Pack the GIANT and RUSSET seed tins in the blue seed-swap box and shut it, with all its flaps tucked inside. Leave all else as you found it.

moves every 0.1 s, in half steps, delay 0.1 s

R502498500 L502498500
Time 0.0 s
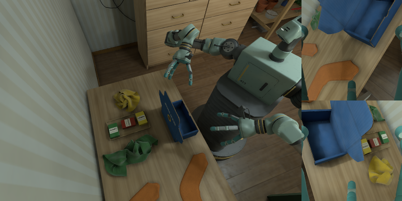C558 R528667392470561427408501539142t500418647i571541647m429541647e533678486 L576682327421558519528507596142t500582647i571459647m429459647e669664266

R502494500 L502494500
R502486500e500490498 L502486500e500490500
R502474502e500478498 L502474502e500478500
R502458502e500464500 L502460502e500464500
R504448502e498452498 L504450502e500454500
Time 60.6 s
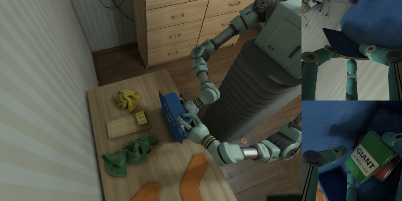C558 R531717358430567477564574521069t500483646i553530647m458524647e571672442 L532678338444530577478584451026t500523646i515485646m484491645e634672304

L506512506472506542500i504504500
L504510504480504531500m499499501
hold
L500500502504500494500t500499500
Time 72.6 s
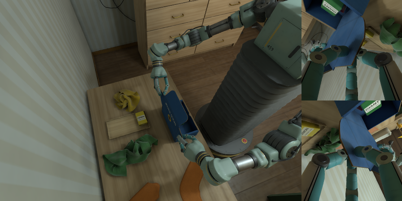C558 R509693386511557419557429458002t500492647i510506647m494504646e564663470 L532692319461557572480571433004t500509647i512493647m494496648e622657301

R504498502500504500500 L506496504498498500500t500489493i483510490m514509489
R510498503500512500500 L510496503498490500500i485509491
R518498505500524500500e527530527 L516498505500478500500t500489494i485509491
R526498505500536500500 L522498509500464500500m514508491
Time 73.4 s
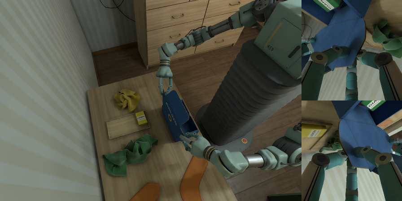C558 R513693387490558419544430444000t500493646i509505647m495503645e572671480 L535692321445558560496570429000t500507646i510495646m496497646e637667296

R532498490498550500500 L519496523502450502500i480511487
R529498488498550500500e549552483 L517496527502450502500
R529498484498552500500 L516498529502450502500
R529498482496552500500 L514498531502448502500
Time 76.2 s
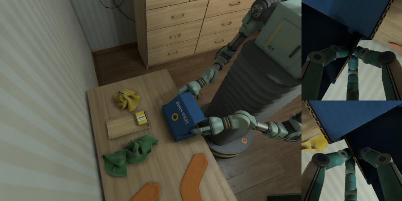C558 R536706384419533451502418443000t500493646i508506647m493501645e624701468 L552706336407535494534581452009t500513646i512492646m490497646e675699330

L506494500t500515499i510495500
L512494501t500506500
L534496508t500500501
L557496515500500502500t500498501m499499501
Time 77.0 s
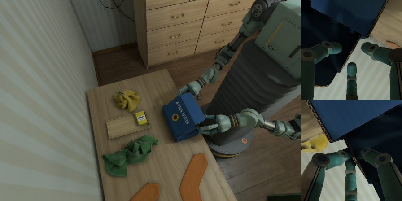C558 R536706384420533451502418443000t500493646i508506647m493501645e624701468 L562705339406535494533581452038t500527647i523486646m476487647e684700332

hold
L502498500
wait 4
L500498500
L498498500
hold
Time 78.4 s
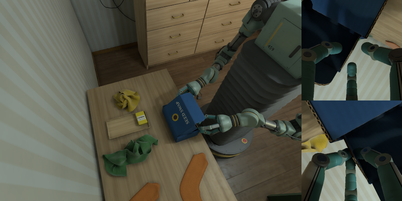C558 R536706384420533451502418443000t500493646i508506647m493501645e624701468 L563705339406534494533581452037t500527647i523486646m477487647e686700332

L519476449487522483500t500493497i491506497m510506496
L523466439483530477500t500495500i496503500m505503500
L521448445479534475500t500497501i498502501m503501501
L514432461475536475500t500499502i499501502m501501502
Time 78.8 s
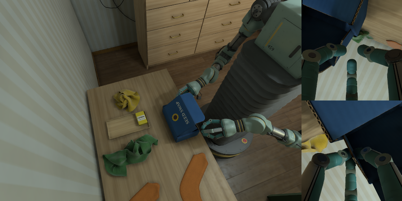C558 R536706384420533451502418443000t500493646i508506647m494501645e624701468 L566702331410543503534574442020t500519646i516491645m485491646e685694315

L505416484473536477500t500499499i498501499m502501499
L498406502471536479500t500491496i489506495m511506494
L493410522469538484500t500497499i497501499m503502499
L486420543469538488500t500494498i492504496m508505496
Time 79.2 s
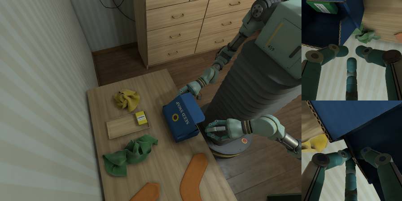C558 R536706383420533451502418443000t500493646i508506647m494501645e624701468 L566689328418555513528560425009t500514644i511494644m490494644e677678293

L482438571470538494500t500491496i488507493m512507493
L475454595468538500500t500502501i501499501m499499501
L472474618468538504500t500506503i507496504m492495504
L469488630468538508500e399524561
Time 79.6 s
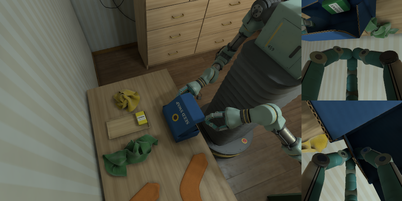C558 R536706383420533451502418443000t500493646i508506647m494501645e624701468 L563679340423561519512544411003t500512644i508496643m493497643e661670288

L471502638471534512500
L473514638471532514500i502499501
L479524629473528513500m499499501
L484530611477524513500
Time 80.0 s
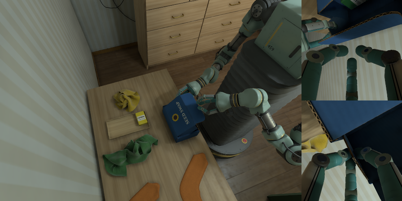C558 R536706384420533451502418443000t500493646i508506647m494501645e624701468 L558680362424560524491527404015t500516646i514492646m486492646e645675299

L490532579481518511500
L494532546484514507500
L497528520488510505500
L500522508492508502500
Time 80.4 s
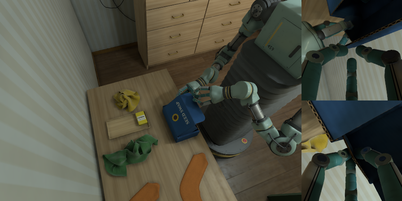C558 R536706384420533450502418443000t500493646i508506647m494502645e624701468 L556686375423559525480515403016t500516646i514492646m486492647e640680309

L502512502496504502500
L502506500
hold
Lt500500501
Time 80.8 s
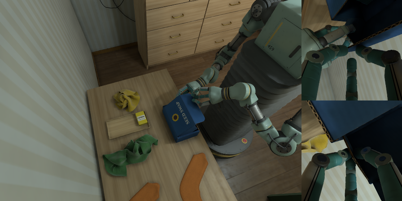C558 R536706384420533451502418443000t500493646i508506647m494502645e624701468 L556688376423559526477513403016t500516646i514492646m486492647e640680309

hold
hold
hold
R502502500504500496500t500508496i490493494m510495494
Rt500501500i499500500m501500500
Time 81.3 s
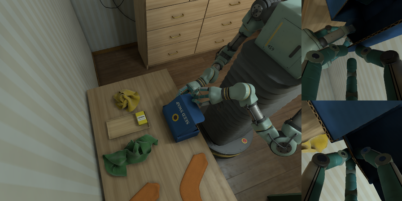C558 R536706384420533451502418443000t500493646i508506647m494502645e624701468 L556688376423559526478513403016t500515647i514492646m486492647e641680309

R502500500t500498500i501501500m499501500
R502498502t500497500i502501500m497501500 Lt500501500
Rt500496499i503501499m497501499
R500496502t500492500i507502499m494504500
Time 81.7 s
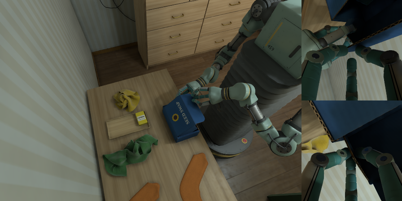C558 R536706384420535451500419441004t500491647i509508647m492503646e624701468 L556688376423559526478513403016t500515647i514492646m486492647e641680309

R500494502t500483500i514506500m487509501
R502494504t500478500i519509500m481513501
R514494507t500477500i523512500m476515501 Lt500501500
R529494513t500474500i524513500m475515500
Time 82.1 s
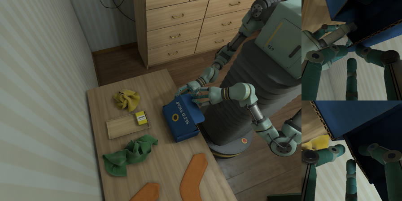C558 R536706384420535451500419441032t500475647i521513647m481510646e623701468 L556688376423559526478513403016t500516647i514492646m486492647e641680309

R549494521498498500500t500473500i525514500m475515500
R556494533498496498500t500480500i517510500m482511500
R533488554497488490500
R500482572499478482500
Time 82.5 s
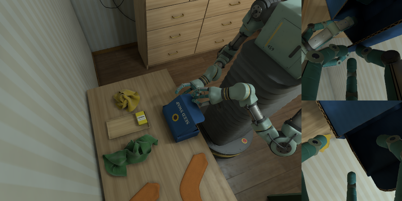C558 R542705387421535450500419442095t500444647i549528647m452527647e629701472 L556688376423559526477513403016t500516646i514492646m486492647e641680309

R464476576501470474500
R445474567500464470500
R432474542500462470500 Lt500501501
R427476520500460470500
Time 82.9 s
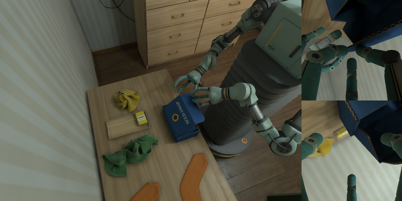C558 R540703398434544439499419442103t500440647i552530647m448530647e614692492 L556688376423559526477513403016t500516646i514492646m486492647e641680309

R424476502501458472500
R424476494503458472500
R423476488503460474500
R423478482505462474500e386408466
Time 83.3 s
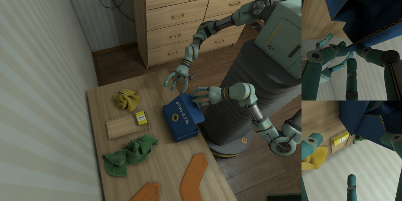C558 R528700399458554427499419441103t500440647i552530647m448530647e588671503 L556688376423559526478513403016t500516647i514492646m486492647e641680309

R430480466505462476500
R443484447505460478500
R460488422505458480500 Lt500500499
R471496403505458482500
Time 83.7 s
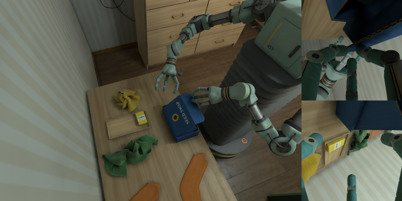C558 R516698395482560422501421439103t500440647i552530647m448530647e570659496 L556688376423559526478513403016t500517647i514492646m486492647e641680309

R484502385505458484500
R493508374505460486500
R502512376505466490500 Lt500500501
R508516389506472492500
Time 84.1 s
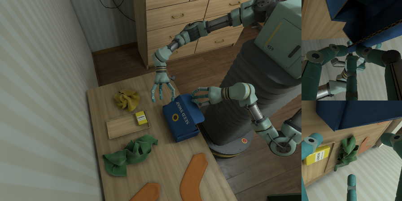C558 R512699378508563423508422438103t500440647i552530647m448530647e560657471 L556688376423559526478513403016t500516646i514492646m486492647e641680309

R516518413504478494500
R521520435504484496500
R524520455
R524520469
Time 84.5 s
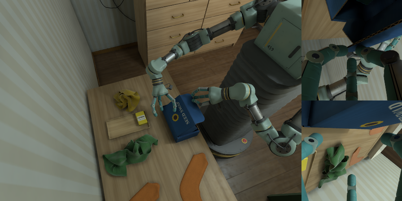C558 R513702361522564426514423438103t500440647i552530647m448530647e557653447 L556688376423559526478513403016t500516647i514492646m486492647e641680309

R523518481
R519514487
R514506493
hold
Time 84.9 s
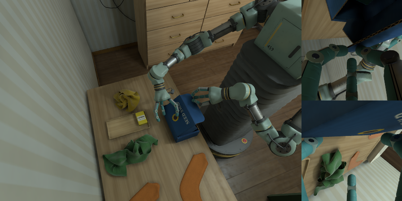C558 R517705357523564427515424437103t500440647i552530647m448530647e558655443 L556688376423559526477513403016t500516647i514492646m486492647e641680309

hold
hold
hold
Lt500501500
hold
hold
Rt500499500
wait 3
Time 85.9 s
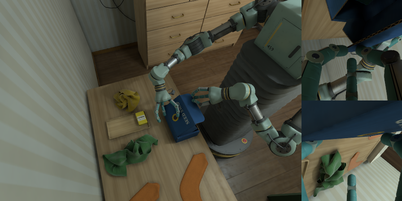C558 R517706356523564427515424437104t500440647i552530647m448530647e559655443 L556688376423559526477513403016t500516647i514492646m486492647e641680309

L502500500496502502500
R504496502t500500499 L500502500490506503500
R504496502500500498500 L498506498484512505500
R506496502 L496508498478516507500
R506496502t500499500 L496510496474518509500t500501500
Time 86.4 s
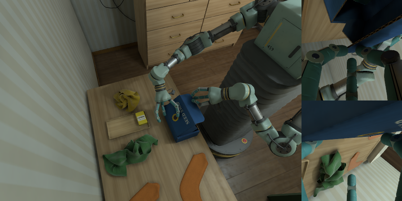C558 R518706356524564427514423437103t500440646i552530647m448530647e559655443 L555689375423559526472505404016t500516646i514492646m486492647e640679308

R506496502502502498500 L496512496472518509500
R506496502 L496512498472518509500t500501500
R506496502 L496510498472520507500
L498510500472520507500
